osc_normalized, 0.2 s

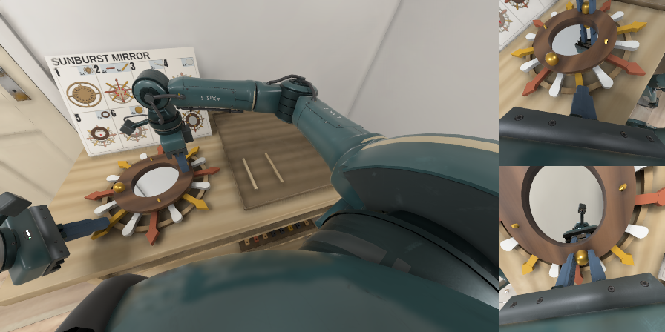R 476 -103 849, 0 0 -100, 97 -23 0, 24. L 422 113 836, 31 -65 -70, -94 -13 -30, 0. Base. Head -37 46. Camera 93 -49 1187, 56 -42 -72, -61 -80 0

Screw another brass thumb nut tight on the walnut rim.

[0.000, 0.000, 0.000, -0.001, 0.000, -0.524, 0.71, 0.000, 0.000, 0.000, 0.000, 0.000, 0.000, 0.99, 0.000, 0.000, 0.000, 0.000, 0.000]
